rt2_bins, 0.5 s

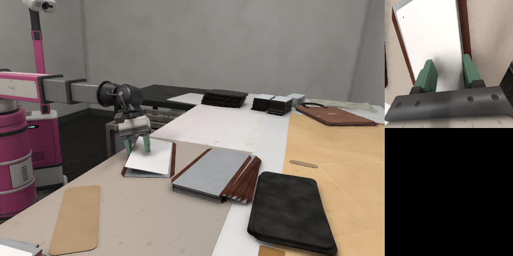R 638 473 30, 48 1 -88, -39 -89 -23, 47. Camera 1484 242 377, -86 43 -29, 43 90 4

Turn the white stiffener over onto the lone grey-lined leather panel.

0 128 128 123 75 151 126 128
